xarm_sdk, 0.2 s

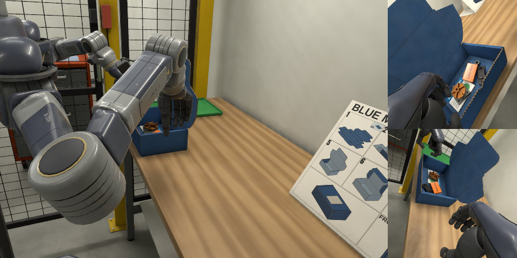R 396 -203 1025, 0 1 -100, 57 82 0, 46, tips 14 17 124, 21 78 125, 4 77 125, -13 77 122, -27 80 109. L 380 157 974, 0 0 -100, -87 49 0, 19, tips 17 -23 107, 17 -70 108, 6 -43 74, -10 -40 66, -21 -39 59. Base. Camera 133 -834 1321, 43 81 -40, 89 -45 6
right.set_servo_cartesian([395.6, -202.8, 1024.8, 179.8, -0.3, 145.4])
right.set_gripper_position(405)
right.move_thumb(14.5, 16.6, 124.3)
right.move_index(21.3, 77.5, 125.2)
right.move_middle(4.0, 77.1, 125.5)
right.move_ring(-12.8, 77.0, 122.0)
right.move_little(-27.3, 79.8, 109.1)
left.set_servo_cartesian([380.0, 157.0, 973.7, -179.9, -0.1, -119.2])
left.set_gripper_position(171)
left.move_thumb(17.3, -22.7, 106.7)
left.move_index(17.3, -70.5, 107.8)
left.move_middle(6.4, -43.4, 74.1)
left.move_ring(-10.1, -40.1, 65.9)
left.move_little(-21.5, -39.0, 59.4)
base.move(0.0, 0.0, 0.0)

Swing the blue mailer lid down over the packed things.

right.set_servo_cartesian([394.8, -202.8, 1025.3, 180.0, 0.0, 145.4])
right.set_gripper_position(404)
right.move_thumb(14.6, 16.7, 124.3)
right.move_index(21.2, 77.1, 125.3)
right.move_middle(3.5, 77.5, 125.4)
right.move_little(-27.3, 79.7, 109.1)
left.set_servo_cartesian([379.0, 157.1, 974.0, -179.9, -0.1, -119.2])
left.set_gripper_position(170)
left.move_thumb(17.5, -22.8, 106.1)
left.move_middle(6.4, -43.4, 74.3)
left.move_ring(-10.2, -40.1, 66.0)
left.move_little(-20.6, -39.1, 59.4)
base.move(-49.9, 1.1, 2.4)
